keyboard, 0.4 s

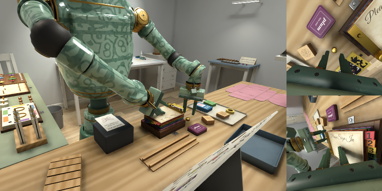R 103 316 658, 64 54 54, -43 84 -33, 25. L 241 362 729, 0 100 1, -89 0 45, 33. Base. Camera 1212, 1 36 93, 100 -3 0

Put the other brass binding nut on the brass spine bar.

L> f6 s1
